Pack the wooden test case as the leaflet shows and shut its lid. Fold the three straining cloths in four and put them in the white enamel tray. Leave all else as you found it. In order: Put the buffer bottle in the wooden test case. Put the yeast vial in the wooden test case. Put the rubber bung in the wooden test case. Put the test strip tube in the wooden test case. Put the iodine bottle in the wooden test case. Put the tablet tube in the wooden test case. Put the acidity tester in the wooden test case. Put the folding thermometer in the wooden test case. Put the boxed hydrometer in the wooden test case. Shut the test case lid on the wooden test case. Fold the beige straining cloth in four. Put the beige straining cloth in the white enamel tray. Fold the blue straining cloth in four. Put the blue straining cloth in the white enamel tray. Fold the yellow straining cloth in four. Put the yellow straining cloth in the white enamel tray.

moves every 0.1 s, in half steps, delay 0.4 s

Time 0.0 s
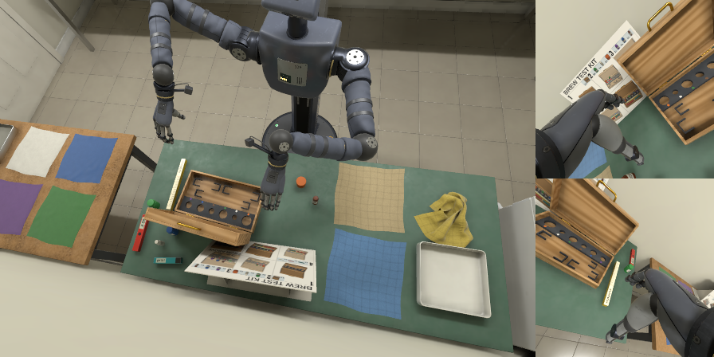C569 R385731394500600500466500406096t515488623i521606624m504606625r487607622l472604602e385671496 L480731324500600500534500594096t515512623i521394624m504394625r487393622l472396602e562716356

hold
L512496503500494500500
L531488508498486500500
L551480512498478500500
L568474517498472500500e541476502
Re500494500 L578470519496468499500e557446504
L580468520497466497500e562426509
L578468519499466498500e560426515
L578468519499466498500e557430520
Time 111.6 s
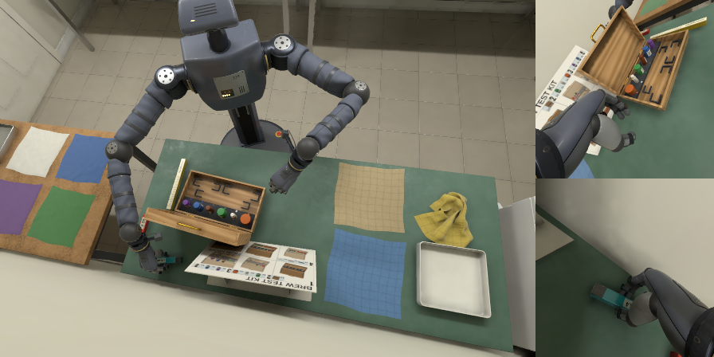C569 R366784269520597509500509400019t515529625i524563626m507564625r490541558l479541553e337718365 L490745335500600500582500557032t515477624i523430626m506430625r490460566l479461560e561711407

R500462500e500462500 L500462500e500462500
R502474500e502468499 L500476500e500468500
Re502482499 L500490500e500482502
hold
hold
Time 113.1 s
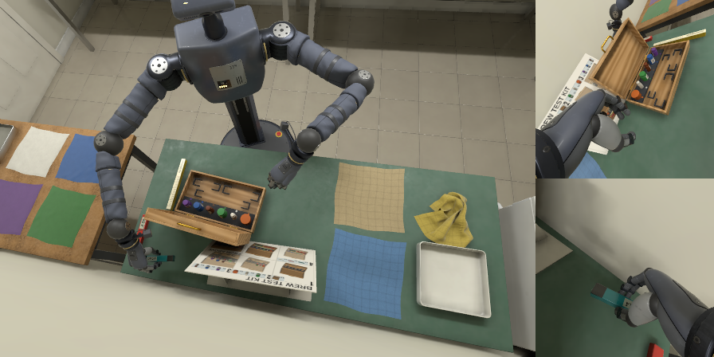C569 R362770270520597509500509400019t515530625i524563626m507564625r490543556l478542551e335704367 L490731335500600500582500557032t515477624i523430626m506430625r490460566l479461560e561697407

R447482549499492498500
R450482552499492498500
R454484555499492496500
R463486557499494496500
R473488559500496498500
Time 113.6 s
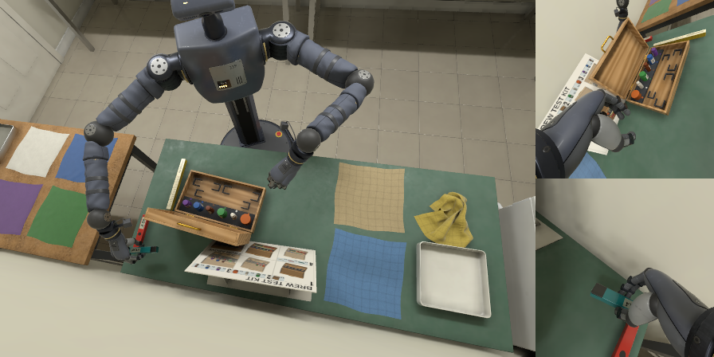C569 R344767279521597508503508400019t516530625i524563626m507564625r490543556l478542551e324702377 L490731335500600500582500557032t515477624i523430626m506430625r490460566l479461560e561697407

R484490564
R494492568500502498500
R501492572500504498500
R507494574502504500500
R511496575502504500500
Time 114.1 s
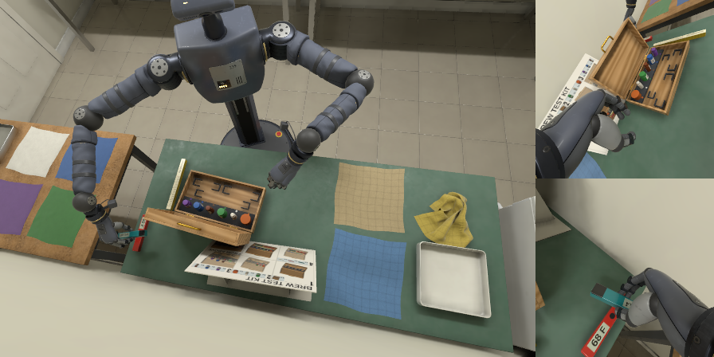C569 R333763295523597509509507401019t516530625i524563626m507564625r490543556l478542551e313698392 L490731335500600500582500557032t515477624i523430626m506430625r490460566l479461560e561697407

R513496573502504499500
R516496568502504499500e487480554
R524498563502504500500t503519494m499491496e492484550
R534496556500504500500e496480542
R541498551502506500500
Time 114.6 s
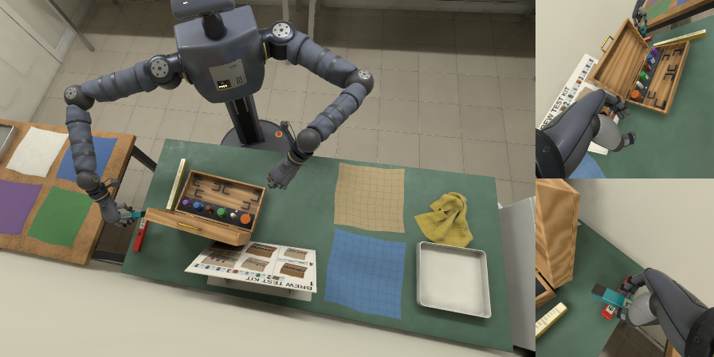C569 R333761315524597508506507400019t516530625i524563626m507564625r490543556l478542551e306690410 L490731335500600500582500557032t515477624i523430626m506430625r490460566l479461560e561697407

R549500543502508500500
R557500537500510502500
R564502534501510502500
R569502529502508500500
R571502528502508500500
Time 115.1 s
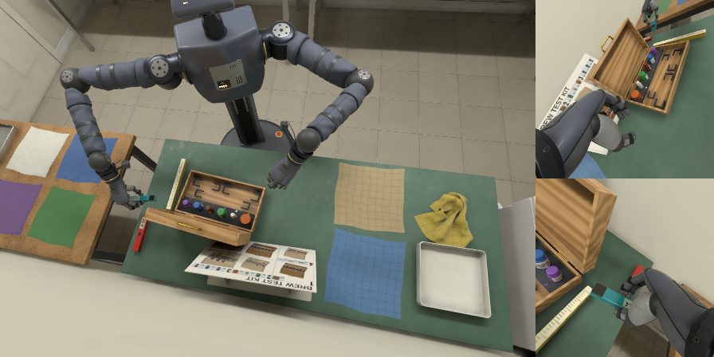C569 R341761332524597508501508400019t516530625i524563626m506564625r490543556l478542551e304684423 L490731335500600500582500557032t515477624i523430626m506430625r490460566l479461560e561697407

R571502528501510502500
R570504525500510502500
R570504523500510500500
R570504523500510500500
R571506521500512500500
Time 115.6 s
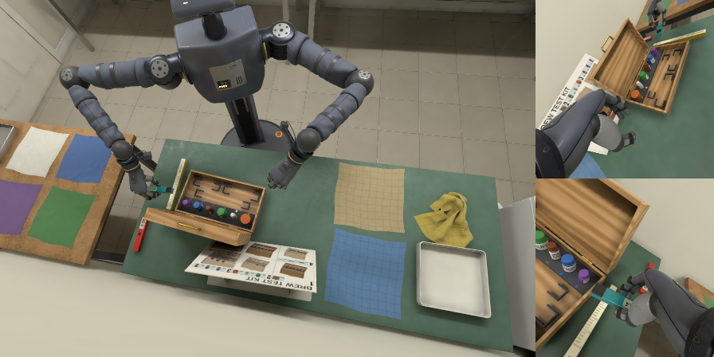C569 R359761341523597507492509401019t516530625i524563626m506564625r490543556l478542551e304684423 L490731335500600500582500557032t515477624i523430626m506430625r490460566l479461560e561697407

R574508518502512500500
R574508516502512500500
R572510516500512500500e535542416
R568514515500512500500
R559524512500510500500
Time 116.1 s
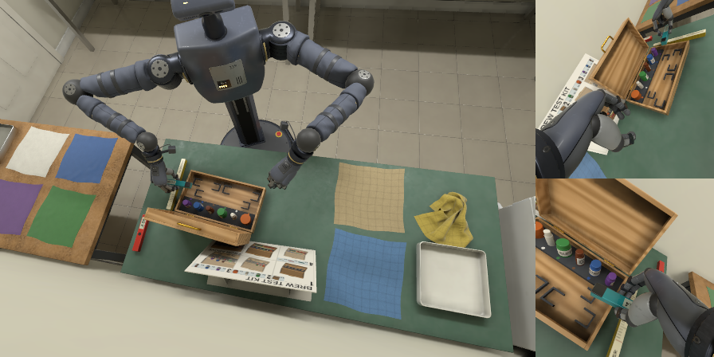C569 R378762347522597504482508402019t516530625i524563626m506564625r490543556l478542551e306690411 L490731335500600500582500557032t515477624i523430626m506430625r490460566l479461560e561697407

R545538511502506500500
R525546506
R511548505
R503540503
R501528502
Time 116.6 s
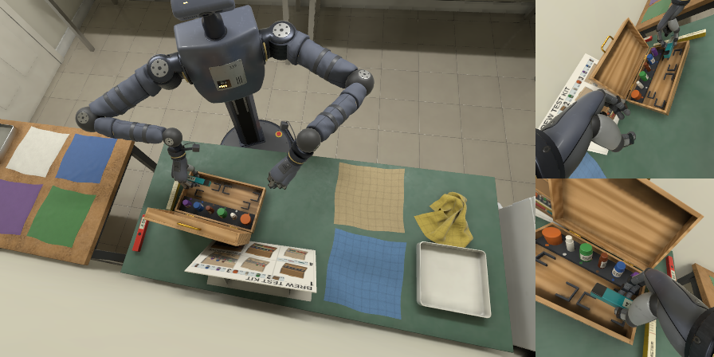C569 R397766351522597502471508405019t516530625i524563626m506564625r490543556l478542551e315702389 L490731335500600500582500557032t515477624i523430626m506430625r490460566l479461560e561697407

R502514500
hold
R500500500500502500500
hold
Rt501519494m499492497
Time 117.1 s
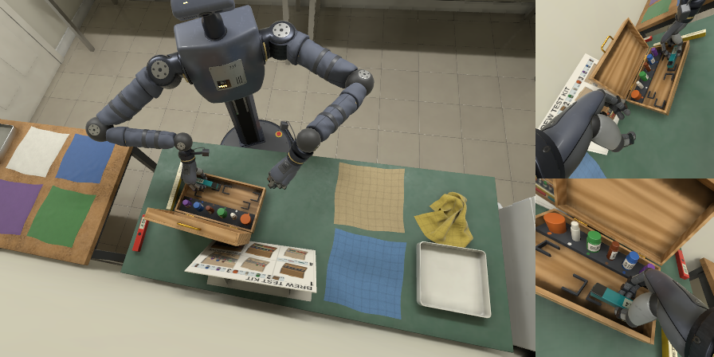C569 R401778352522597502471509405019t516530625i524563626m506564625r490543556l478542551e320709385 L490731335500600500582500557032t515477624i523430626m506430625r490460566l479461560e561697407

R500498500
hold
hold
hold
R500500502500498500500
